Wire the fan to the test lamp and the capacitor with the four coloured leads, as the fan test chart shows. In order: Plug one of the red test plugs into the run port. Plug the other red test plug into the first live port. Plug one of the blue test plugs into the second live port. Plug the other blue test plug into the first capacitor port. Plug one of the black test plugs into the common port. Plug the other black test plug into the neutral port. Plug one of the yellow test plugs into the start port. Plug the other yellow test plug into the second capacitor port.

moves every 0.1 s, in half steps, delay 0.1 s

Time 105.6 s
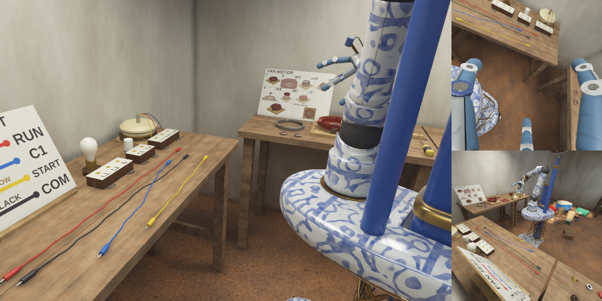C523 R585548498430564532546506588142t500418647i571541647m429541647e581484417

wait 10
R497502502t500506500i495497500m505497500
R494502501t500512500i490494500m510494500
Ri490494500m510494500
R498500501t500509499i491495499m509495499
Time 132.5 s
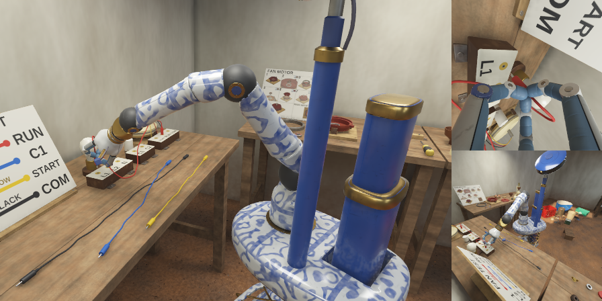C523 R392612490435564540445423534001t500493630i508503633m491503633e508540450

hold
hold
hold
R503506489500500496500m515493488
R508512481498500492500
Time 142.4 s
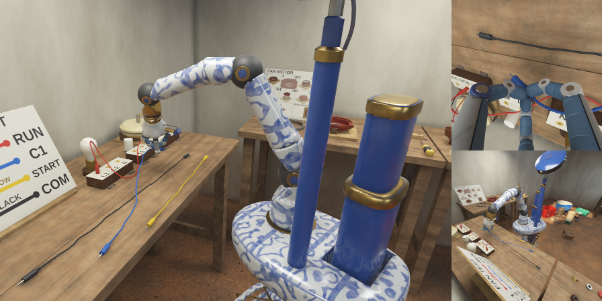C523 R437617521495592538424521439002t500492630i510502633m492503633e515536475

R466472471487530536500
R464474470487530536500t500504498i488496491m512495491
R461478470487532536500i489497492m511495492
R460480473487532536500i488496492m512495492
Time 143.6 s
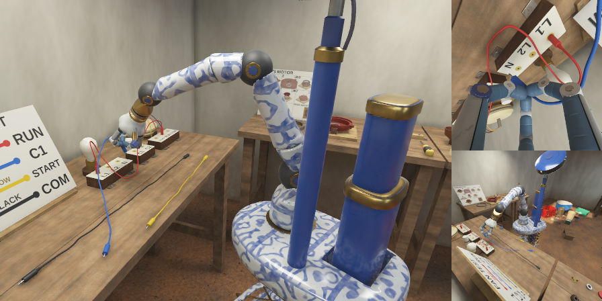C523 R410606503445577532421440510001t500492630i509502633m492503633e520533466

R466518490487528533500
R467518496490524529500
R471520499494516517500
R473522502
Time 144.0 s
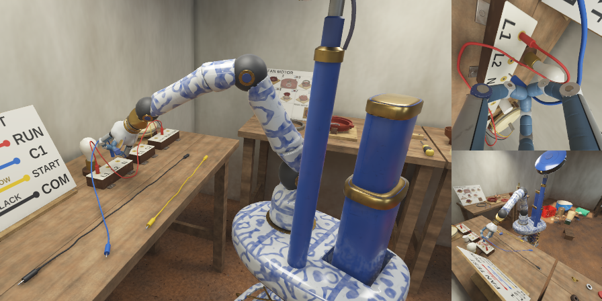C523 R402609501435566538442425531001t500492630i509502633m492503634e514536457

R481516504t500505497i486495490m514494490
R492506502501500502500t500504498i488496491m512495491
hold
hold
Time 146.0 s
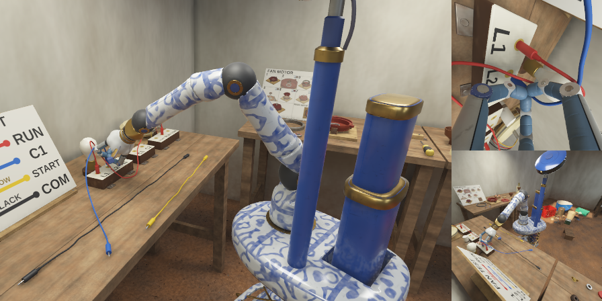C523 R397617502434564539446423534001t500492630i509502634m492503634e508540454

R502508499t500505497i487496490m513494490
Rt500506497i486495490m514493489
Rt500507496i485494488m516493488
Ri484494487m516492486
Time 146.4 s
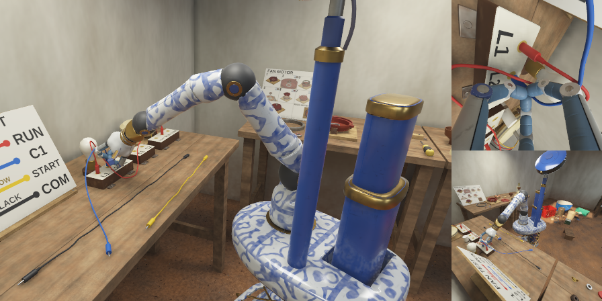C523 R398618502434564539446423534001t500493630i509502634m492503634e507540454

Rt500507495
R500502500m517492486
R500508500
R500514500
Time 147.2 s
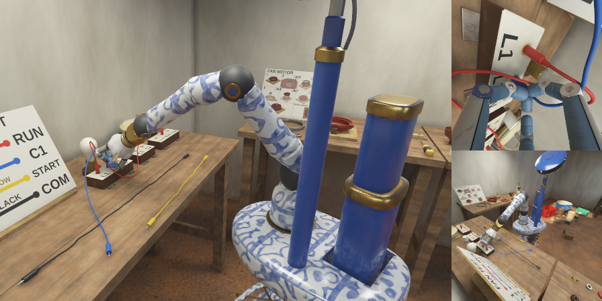C523 R398620502433563539447422534000t500494630i509504634m492505634e506541452

R499524498
hold
R498522501
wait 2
R498512501
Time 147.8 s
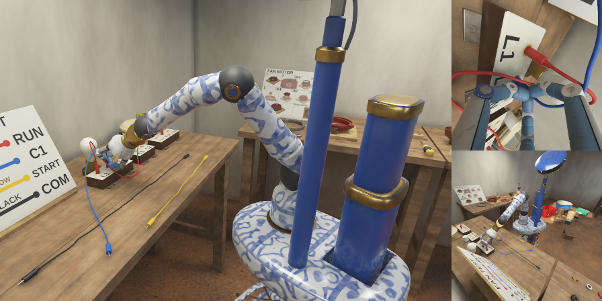C523 R398620502433563539447422534001t500496629i509506633m492506633e506541452

R497504499t500504497m516489488
R497498499t500500498i489494491m511492491
R497494499t500492501i499500496m500499496
R499492498t500487503i506505499m492504499
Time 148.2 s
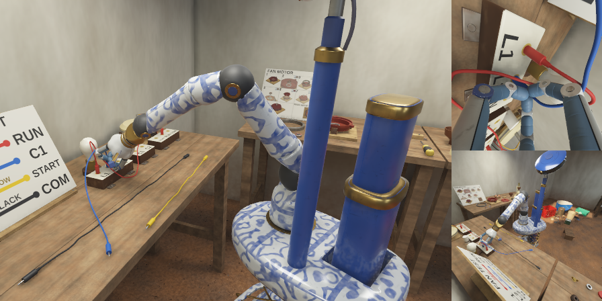C523 R398620502434564539446423534001t500494630i509504633m492504633e506541453

Ri508507499m491506499
R503494498i508506501m491507501
R504492500i504503501m496503501
R511484496i501501501
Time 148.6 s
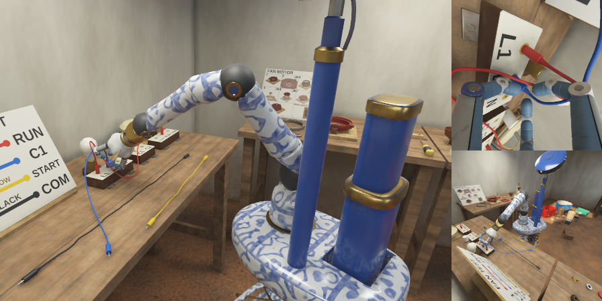C523 R398619501434564539446423534021t500482633i516509632m484510632e507541453

R519476489
R523468479493504497500
R526460473483510491500
R532456460470520485500
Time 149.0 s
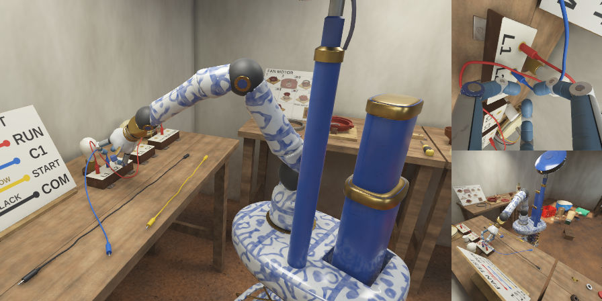C523 R402613498435566538446425538022t500481633i516510633m483510633e512537453

R537456441460526480500
R537460422456528477500
R535466411453528477500
R534474401453528477500
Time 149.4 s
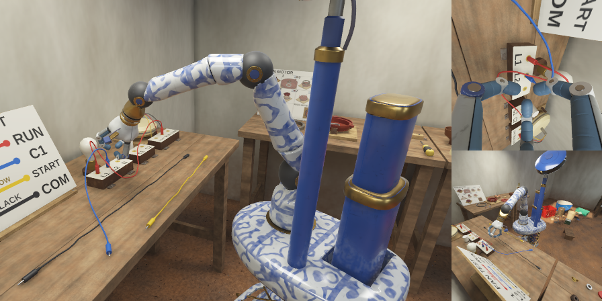C523 R411604484452584527447448567022t500481633i516510633m483510633e519533458

R532482394453528477500
R532490390453528477500
R531498388453528477500
R529506389453528477500
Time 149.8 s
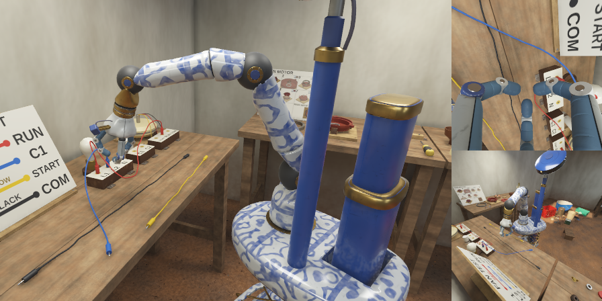C523 R418601460470595503458484589022t500481633i516510633m483510633e518533457

R526514391453528477500
R523524398453528477500e480512491
R520532404453530477500
R518540413453528477500
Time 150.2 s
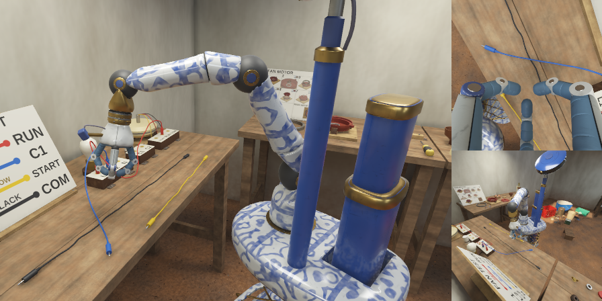C523 R424605436485596475479522595022t500481633i516510633m483510633e515535455

R516546425453528477500
R511552444457526479500
R507552461462524483500
R503550475474516488500
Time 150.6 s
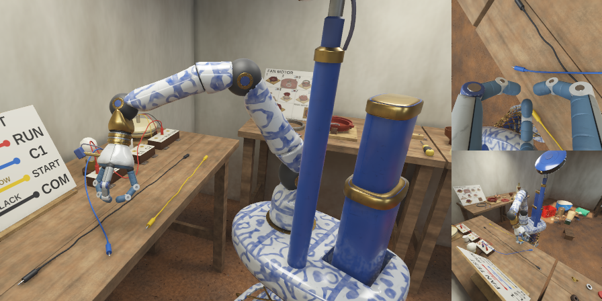C523 R428614420492585448503553585022t500481633i516510633m483510633e511538456

R501542486486508492500
R501524495493504497500
R502508499
hold
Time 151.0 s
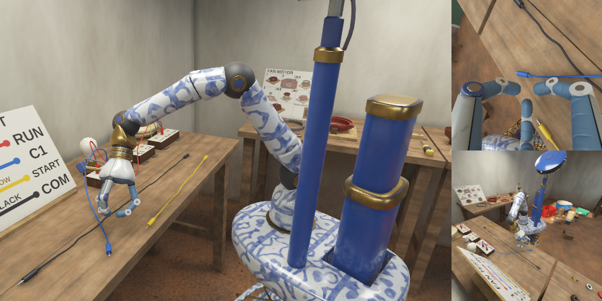C523 R428621417492580440511560579022t500481633i516510633m483510633e508540458

hold
R496510493500490500500
R494520485500478500500
R492526484500472500500
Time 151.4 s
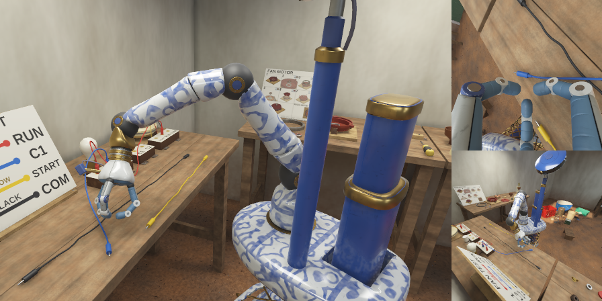C523 R427623416495580440506560579022t500481633i516510633m483510633e506541458

R494526482500470500500
R495524484500470500500
R497522483498470501500
R498518485498470501500
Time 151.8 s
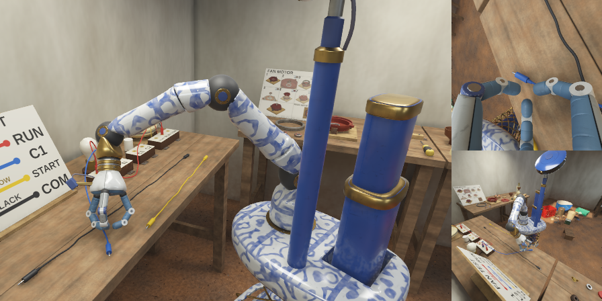C523 R427628413509580441488560579022t500481633i516510633m483510633e498548457

R498518485500472500500
R501522483500476500500
R503526482500484500500
R503522489500492500500
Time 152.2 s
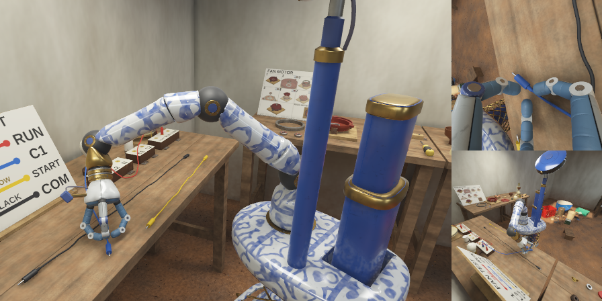C523 R427633409521580443472560575022t500481633i516510633m483510633e491556455

R501514495t500503500i498498500m502498500
R501506497t500506500i496497500m504497500
R502506499
Rt500505500i495498500m505498500
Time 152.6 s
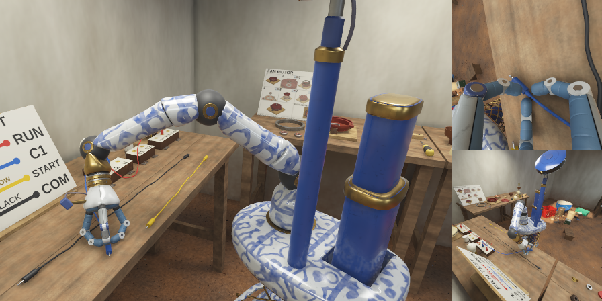C523 R427636408522580444471560574016t500485633i514507633m485508633e489558454

R500506500t500504500i495499500m505498500
Rt500499500i495499500m505498500
Ri495498500m505498500
Ri496498500m501500500
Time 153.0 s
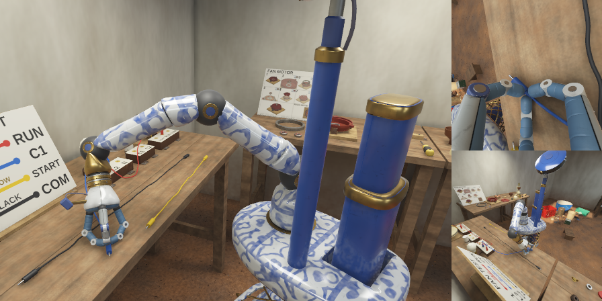C523 R427636408522580444471560574008t500487633i510505633m490505633e489558454

R499506498i495498500
Rt500502499i497499498m504499498
Rt500504498i495498496m507498496
R502502499
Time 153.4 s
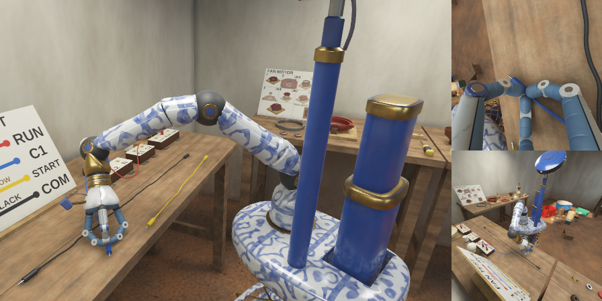C523 R427636408522580444471560574006t500486632i507503633m490504633e489558454

R501486502t500504498
R500466507502498503500t500504499i494497495m508497495
R501446521511492514500i492497494m509496494
R501434537521484523500t500503499i491497494m509496494
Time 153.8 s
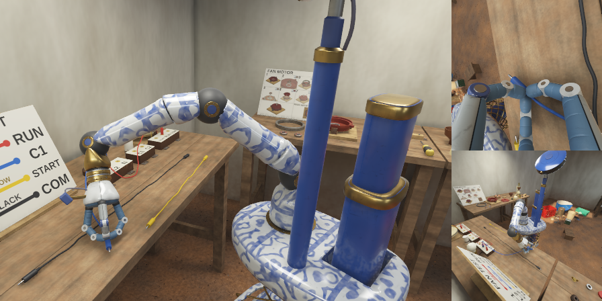C523 R427632409521581446468558575003t500490630i508502633m491503633e490557454

R501430560525480530500t500503499i490497493m510496493
R499432580526480531500i489496493m511496493
R501438591526480529500t500503498i489496492m512496492
R499448596525480527500t500504498i488495491m513495491
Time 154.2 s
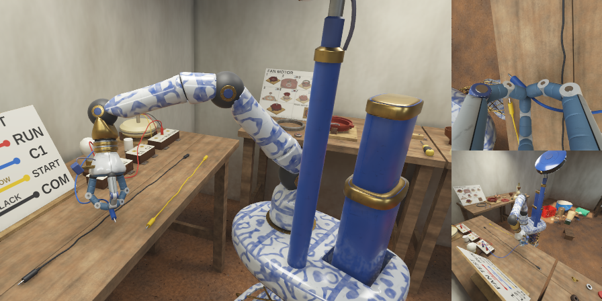C523 R427617424507593464447534577002t500491630i508502633m491502633e500546455

R498456602523482526500i487495490
R497462604523484526500t500505497i486495490m514495490
R498468606522484524500t500506497i485494489m515494489
R498472606521484523500t500506496i485494488m515494488
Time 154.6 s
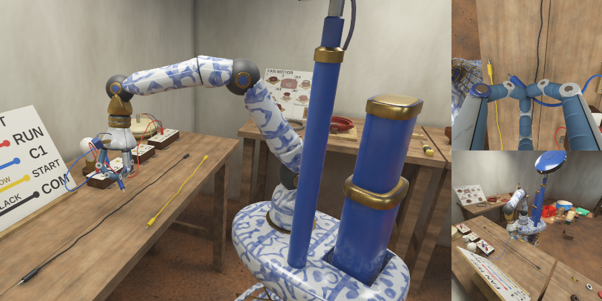C523 R426608447491598480432509573001t500492630i508502633m491502633e511538458

R496476607521484523500i484494488m516494488
R496478607521486523500t500507496
R496482607521486523500
R495486608521484523500
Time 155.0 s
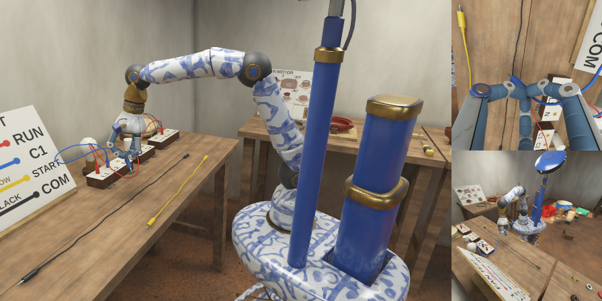C523 R424603471476597493425486564001t500492630i508502633m491502633e519533463

R493490609519484524500m516493487
R493494609519486524500i483493487
R492496607522486524500
R490502608523484526500
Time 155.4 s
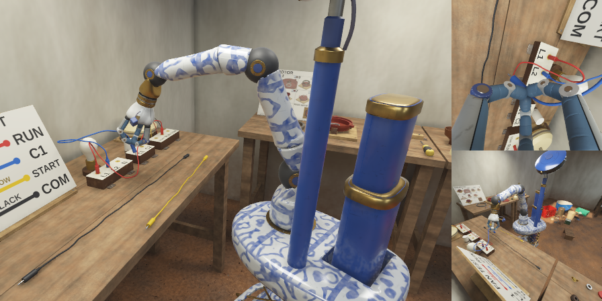C523 R422600496459591503422463551001t500492630i508502634m491502634e524531468

R488508608521482527500
R485514607522482529500m517493487
R480522603526480531500
R477530598527478533500
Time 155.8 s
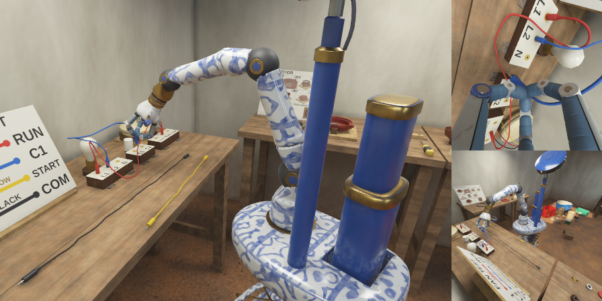C523 R419602520440580511426440532001t500492630i508502634m492502634e526532475

R477536582523482531500t500507495e497520565
R477540563516488523500e496524568
R478538537510494513500
R480530521
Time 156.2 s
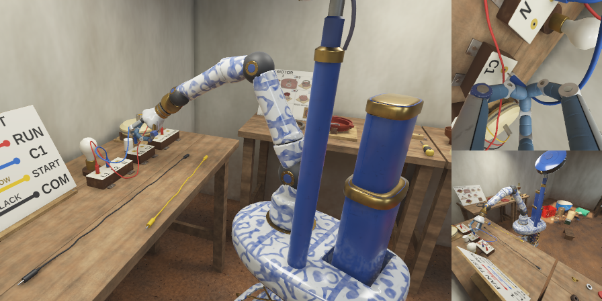C523 R414610537426565515436424513001t500492631i508502634m492502634e525536488

R488516507
R496504500
hold
hold
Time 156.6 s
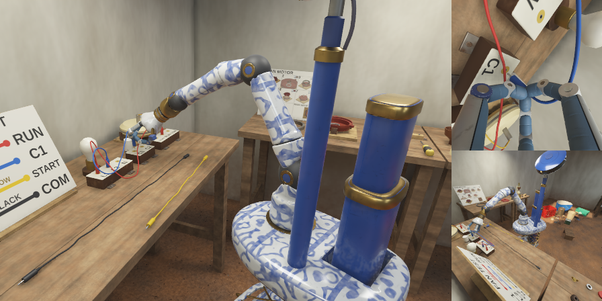C523 R412613539425564515437423513001t500492631i508502634m492502634e523539493

hold
hold
hold
hold
R502510499500500507500
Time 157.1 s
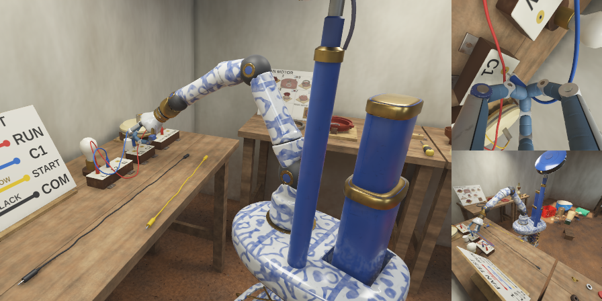C523 R412613538425564515437423513001t500492631i508502634m492502634e523539493

R506514499499500514500
R505510504
R498506504
R493506504
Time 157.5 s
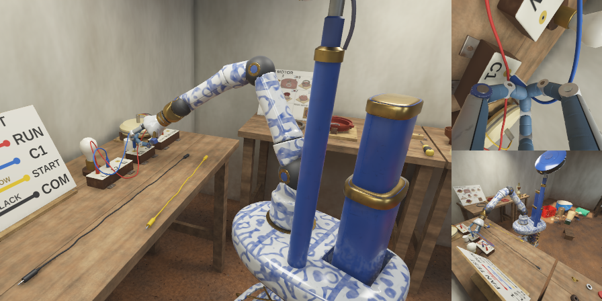C523 R412615539421559515442420513001t500492631i508502634m492502634e528540500

R495506508501500502500
R498506504
R500508500
R501508497
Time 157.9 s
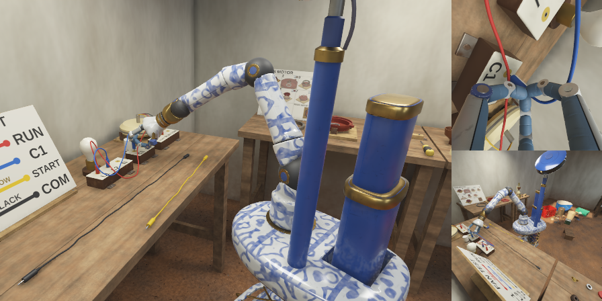C523 R411616540421559515442419513001t500492630i508502634m492502634e527542502

R501508497
hold
hold
R500498500
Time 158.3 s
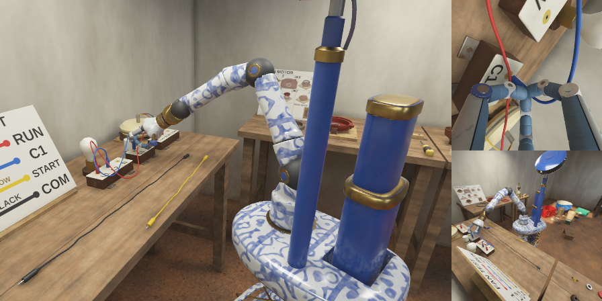C523 R412617539421559515443419513000t500493630i508503634m492503634e528542503

R502488499
R504480495
R508480493
R504488495
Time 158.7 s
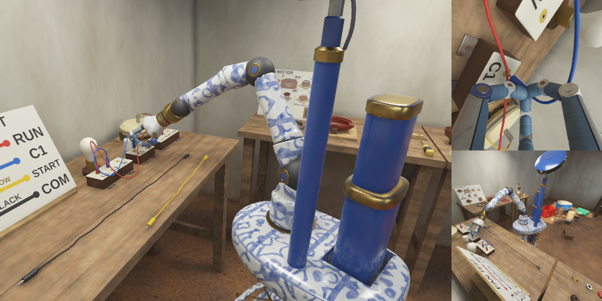C523 R412615539421559515442419513000t500492630i508502634m492502634e528540500

hold
hold
hold
hold
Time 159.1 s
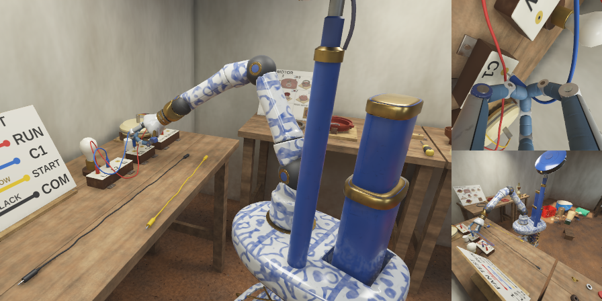C523 R413613538421559515442419513000t500492630i508502634m492502634e529539499

hold
R500502500
R502506499501500502500
R503510501500500504500
R500508504
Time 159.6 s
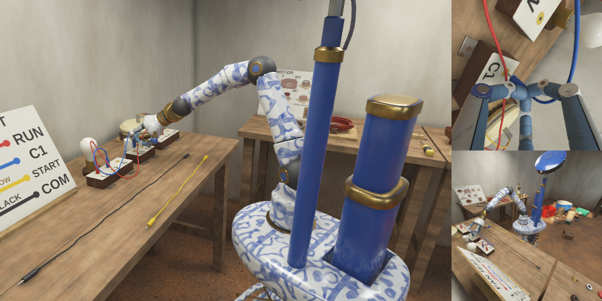C523 R413614538420558516443419512000t500492630i508502634m492502634e529540500

R495506508
R491506505
R494506506
R498506504
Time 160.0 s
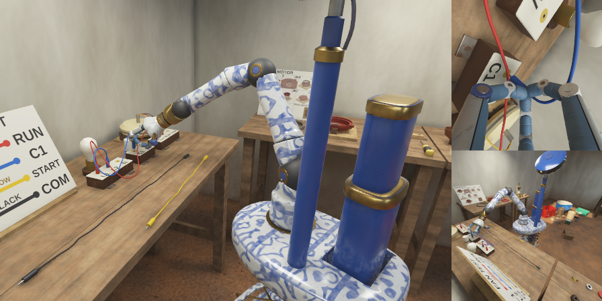C523 R412616539420557515444418512000t500493630i508502634m492502634e530542504

R501508502
R500508500
R501508497
hold
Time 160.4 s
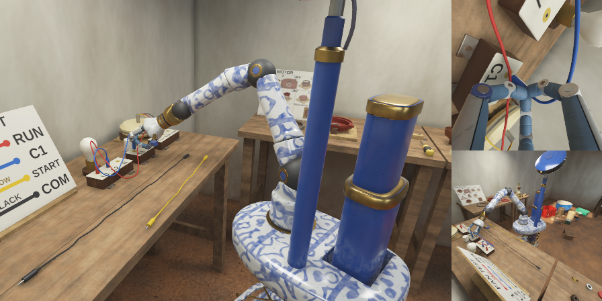C523 R412617540419557516444418512000t500493630i508503634m492503634e530543505

R500506500
hold
hold
R499496498
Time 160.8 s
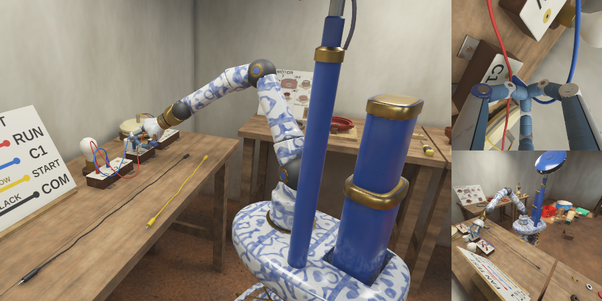C523 R412617539419557516444418512000t500493630i508503634m492503634e530543506

R501486497
R504478495
R509478492
hold
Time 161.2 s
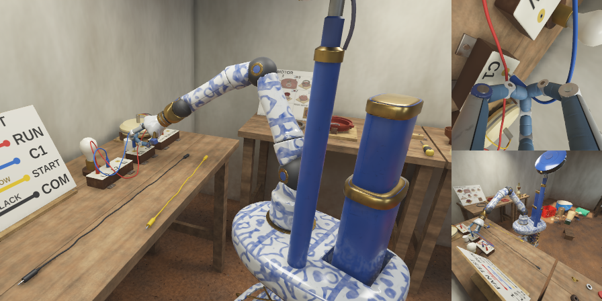C523 R412614539420557515444418512000t500493630i508502634m492503634e530541503

R502496499
hold
hold
hold
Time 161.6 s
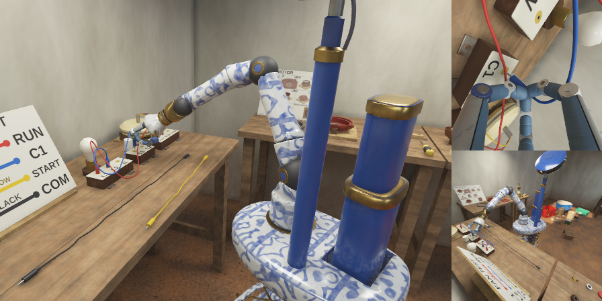C523 R413613538420557515444418512000t500493630i508502634m492503634e531540501

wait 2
R502504496
R504506495502500499500
R501508502
R495508503
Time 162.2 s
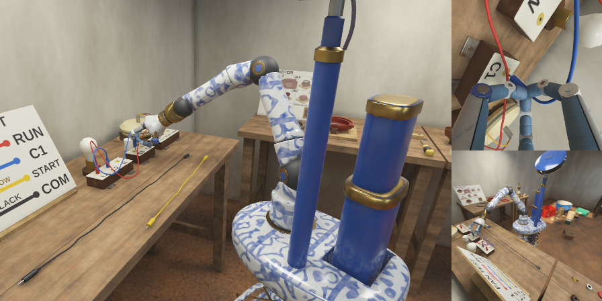C523 R413614538420558516444418512000t500493630i508502634m492503634e531540502

R492508507
R494506506
R498506504
R501506502
